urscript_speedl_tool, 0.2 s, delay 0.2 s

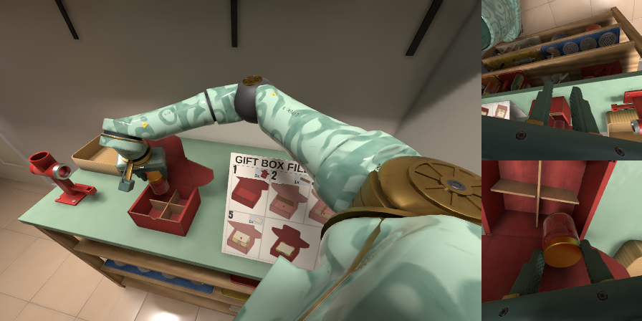R -266 428 406, -8 94 33, -98 -1 -19, 49. L -508 344 31, 25 92 31, -75 -2 66, 24. Base. Head -48 42. Camera 581, 0 67 74, 100 0 0

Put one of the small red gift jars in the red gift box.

speedl(in_tool([0.046, -0.002, 0.124, 0.00, 0.00, 0.00]), a=5) # right
rq_move(163) # right
speedl(in_tool([0.000, 0.000, 0.000, 0.00, 0.00, 0.00]), a=5) # left
rq_move(199) # left
set_base([0.000, 0.000, 0.00])
set_head([0.00, 0.00])
